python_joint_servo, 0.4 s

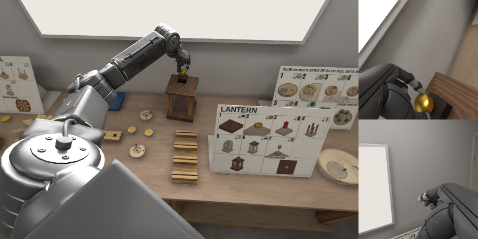R joints 113 59 -56 98 -91 71 -113, 509 -216 745, 37 69 -62, 92 -19 33, 81, tips 13 -10 103, 18 89 104, 3 89 105, -11 90 102, -24 88 86. L joints 51 55 -37 76 54 -67 14, 619 432 269, -2 3 -100, -100 -8 2, 14, tips 8 -20 105, 20 -55 106, 5 -38 58, -8 -35 52, -18 -33 47. Torso joints 941. Base. Head 39 51. Camera 113 48 706, 49 40 -78, 62 -78 0
right.servo_j([1.967, 1.029, -0.975, 1.705, -1.586, 1.236, -1.971])
right.gripper.move(0.081)
right.move_thumb(0.013, -0.010, 0.103)
right.move_index(0.018, 0.089, 0.104)
right.move_middle(0.003, 0.089, 0.105)
right.move_ring(-0.011, 0.090, 0.102)
right.move_little(-0.024, 0.088, 0.086)
left.servo_j([0.892, 0.953, -0.652, 1.332, 0.949, -1.178, 0.239])
left.gripper.move(0.014)
left.move_thumb(0.008, -0.020, 0.105)
left.move_index(0.020, -0.055, 0.106)
left.move_middle(0.005, -0.038, 0.058)
left.move_ring(-0.008, -0.035, 0.052)
left.move_little(-0.018, -0.033, 0.047)
torso.move(0.941)
base.move(0.000, 0.000, 0.000)
head.move(0.675, 0.886)

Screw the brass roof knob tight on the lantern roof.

right.servo_j([1.967, 1.028, -0.976, 1.704, -1.587, 1.236, -1.971])
left.servo_j([0.892, 0.952, -0.652, 1.328, 0.949, -1.176, 0.236])
left.gripper.move(0.000)
left.move_thumb(0.003, -0.030, 0.104)
left.move_index(0.024, -0.047, 0.104)
left.move_middle(0.005, -0.038, 0.059)
left.move_little(-0.017, -0.033, 0.046)
head.move(0.676, 0.886)
